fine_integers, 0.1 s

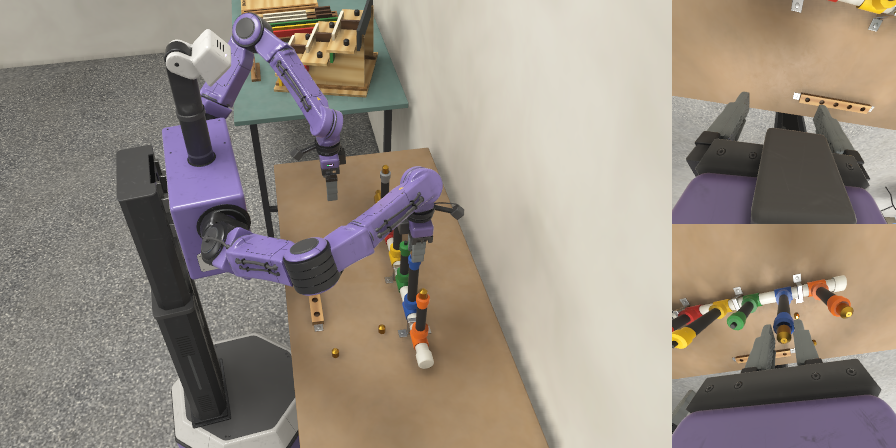R 505 -290 1060, -1 0 -100, -13 -99 0, 29. L 380 65 1019, 0 0 -100, -13 -99 0, 94. Base. Camera 93 -1251 2146, 16 71 -69, 97 -26 -4
50501,-29014,106043,31321,-2081,-90,2862,38022,6484,101893,31344,-2064,-13,9352,0,0,0

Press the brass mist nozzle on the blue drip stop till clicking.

50396,-28985,106329,31315,-2076,-95,2862,37984,6505,101953,31341,-2062,-1,9352,0,1,-3
